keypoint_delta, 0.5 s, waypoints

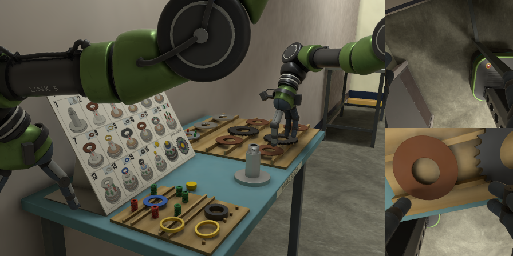R 269 327 1042, 0 100 0, 62 0 78, 92, tips 0 -55 146, 12 54 147, -12 54 147. L -268 302 538, -3 100 0, 78 2 62, 126, tips 0 75 145, 12 -74 147, -12 -74 147. Base. Camera 392, 0 28 96, 100 0 0

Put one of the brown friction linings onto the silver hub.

R521507491481500513521500487t500498500i500501500m500501500 L530514432402497556612504446
